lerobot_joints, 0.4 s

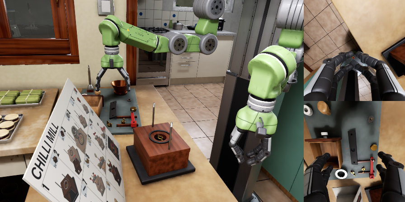R joints 9 0 80 30 124 143 -35, 545 -270 136, -1 0 -100, -87 50 1, 119, tips 18 -68 147, 18 67 148, -18 67 148, -18 -67 148. L joints 20 -28 87 55 117 152 -138, 436 328 116, 0 0 -100, 59 -81 0, 4, tips 18 10 147, 18 -10 147, -18 -10 147, -18 10 147. Torso joints 735. Base. Camera 935 568 490, -53 -74 -42, -82 57 5
{"right_j1.pos": 9.1, "right_j2.pos": 0.0, "right_j3.pos": 80.0, "right_j4.pos": 29.8, "right_j5.pos": 124.1, "right_j6.pos": 142.8, "right_j7.pos": -35.4, "right_grip.pos": 94, "right_thumb_x.pos": 18.4, "right_thumb_y.pos": -67.9, "right_thumb_z.pos": 147.4, "right_index_x.pos": 18.4, "right_index_y.pos": 66.8, "right_index_z.pos": 147.9, "right_middle_x.pos": -18.4, "right_middle_y.pos": 66.8, "right_middle_z.pos": 147.9, "right_ring_x.pos": -18.4, "right_ring_y.pos": -66.8, "right_ring_z.pos": 147.9, "left_j1.pos": 20.3, "left_j2.pos": -27.7, "left_j3.pos": 86.7, "left_j4.pos": 55.3, "left_j5.pos": 116.6, "left_j6.pos": 152.1, "left_j7.pos": -137.7, "left_grip.pos": 3, "left_thumb_x.pos": 18.4, "left_thumb_y.pos": 10.3, "left_thumb_z.pos": 146.9, "left_index_x.pos": 18.4, "left_index_y.pos": -9.8, "left_index_z.pos": 146.6, "left_middle_x.pos": -18.4, "left_middle_y.pos": -9.8, "left_middle_z.pos": 146.6, "left_ring_x.pos": -18.4, "left_ring_y.pos": 10.1, "left_ring_z.pos": 146.8, "t1.pos": 734.6, "forward.pos": 0.0, "left.pos": 0.0, "turn_left.pos": 0.0}

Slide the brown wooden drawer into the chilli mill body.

{"right_j1.pos": 14.0, "right_j2.pos": 27.8, "right_j3.pos": 51.2, "right_j4.pos": 23.7, "right_j5.pos": 133.9, "right_j6.pos": 128.7, "right_j7.pos": -30.4, "right_grip.pos": 94, "right_thumb_x.pos": 18.4, "right_thumb_y.pos": -68.4, "right_thumb_z.pos": 146.7, "right_index_x.pos": 18.4, "right_index_y.pos": 67.9, "right_index_z.pos": 146.6, "right_middle_x.pos": -18.4, "right_middle_y.pos": 67.9, "right_middle_z.pos": 146.6, "right_ring_x.pos": -18.4, "right_ring_y.pos": -67.9, "right_ring_z.pos": 146.6, "left_j1.pos": 20.4, "left_j2.pos": -28.0, "left_j3.pos": 86.9, "left_j4.pos": 55.5, "left_j5.pos": 116.5, "left_j6.pos": 152.1, "left_j7.pos": -137.8, "left_grip.pos": 3, "left_thumb_x.pos": 18.4, "left_thumb_y.pos": 10.1, "left_thumb_z.pos": 146.4, "left_index_x.pos": 18.4, "left_index_y.pos": -9.6, "left_index_z.pos": 147.0, "left_middle_x.pos": -18.4, "left_middle_y.pos": -9.6, "left_middle_z.pos": 147.0, "left_ring_x.pos": -18.4, "left_ring_y.pos": 10.4, "left_ring_z.pos": 147.0, "t1.pos": 734.6, "forward.pos": 0.1, "left.pos": 0.0, "turn_left.pos": 0.0}
